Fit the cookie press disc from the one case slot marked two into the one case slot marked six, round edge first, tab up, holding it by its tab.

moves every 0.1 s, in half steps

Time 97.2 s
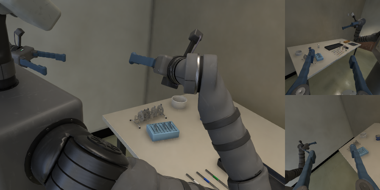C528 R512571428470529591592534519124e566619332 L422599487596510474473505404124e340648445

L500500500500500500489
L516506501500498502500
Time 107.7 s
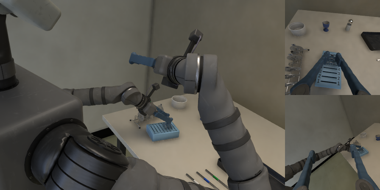C528 R512571428470529591592534519124e566620332 L543664501575561525532501405022e411633479

L434418479498500500540
L423420473498500500540
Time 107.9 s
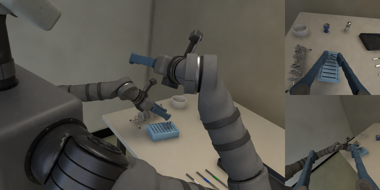C528 R512571428470529591592534520124e566620332 L538657500575561526532500405043e407631481

L421430473498502500540
L434450477500502500540
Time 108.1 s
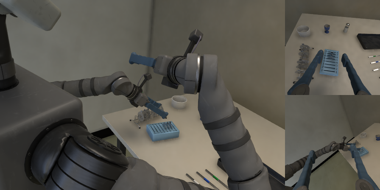C528 R512571428470529591592534520124e566620332 L532651498575561525532500405079e401629483

L458470486500500500540
L480488492500500500522
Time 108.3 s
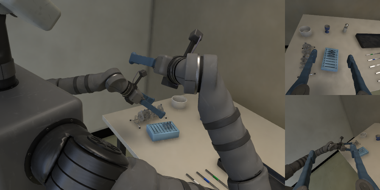C528 R512571428470529591592534520124e566620332 L527648496575561525532500405118e397628485

hold
hold
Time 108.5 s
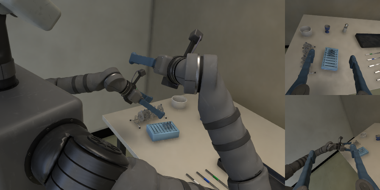C528 R512571428470529591592534519124e566620332 L527648496575561525532500405124e396627485

hold
hold
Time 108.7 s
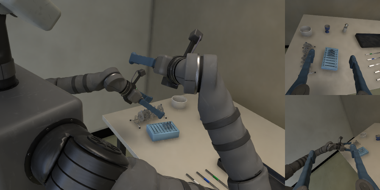C528 R512571428470529591592534519124e566620332 L527648496575561525532500405124e396627485

hold
hold
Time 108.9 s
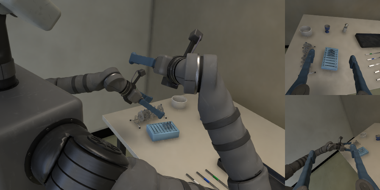C528 R512571428470529591592534519124e566619332 L527648496575561525532500405124e396627485

hold
hold
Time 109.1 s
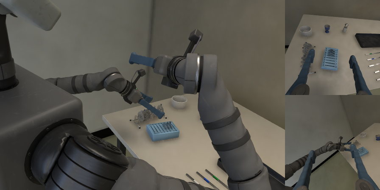C528 R512571428470529591592534519124e566619332 L527648496575561525532500405124e396627485

hold
hold
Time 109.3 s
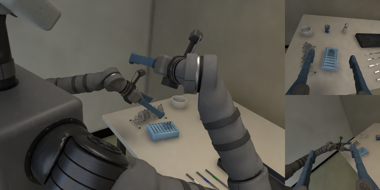C528 R512571428470529591592534519124e566619332 L527648496575561525532500405124e396627485

done
